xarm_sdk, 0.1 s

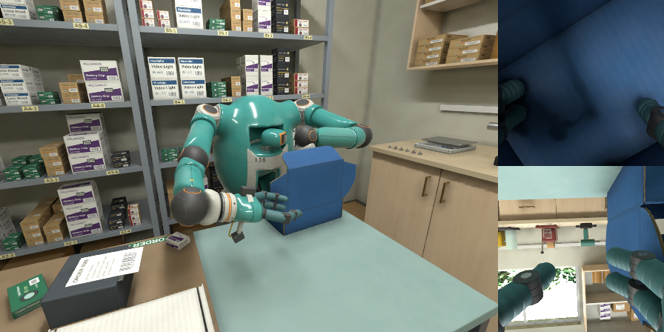R 602 -177 124, -6 97 -25, -100 -6 -1, 41, tips 0 -30 146, 12 29 147, -12 28 146. L 463 -25 21, 26 -12 -96, -51 -86 -3, 93, tips 0 56 146, 12 -54 146, -12 -55 147. Base. Camera 1043 -442 392, -89 34 -30, 37 93 -3
right.set_servo_cartesian([601.9, -177.0, 124.1, -178.1, 75.2, -84.7])
right.set_gripper_position(279)
right.move_thumb(0.0, -29.9, 145.6)
right.move_index(11.5, 28.9, 146.8)
right.move_middle(-11.5, 28.3, 146.2)
left.set_servo_cartesian([463.2, -24.6, 21.1, -178.0, -16.5, -31.2])
left.set_gripper_position(630)
left.move_thumb(0.0, 55.9, 145.6)
left.move_index(11.5, -54.3, 146.4)
left.move_middle(-11.5, -55.0, 146.7)
base.move(0.0, 0.0, 0.0)

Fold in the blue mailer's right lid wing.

right.set_servo_cartesian([603.1, -173.4, 124.3, -177.3, 75.4, -84.0])
right.set_gripper_position(282)
right.move_thumb(0.0, -30.2, 145.9)
right.move_index(11.5, 29.1, 147.3)
right.move_middle(-11.5, 28.6, 146.3)
left.set_servo_cartesian([461.9, -22.7, 9.8, -177.3, -15.8, -31.5])
left.set_gripper_position(530)
left.move_thumb(0.0, 51.9, 146.6)
left.move_index(11.5, -53.7, 147.0)
left.move_middle(-11.5, -46.9, 147.7)
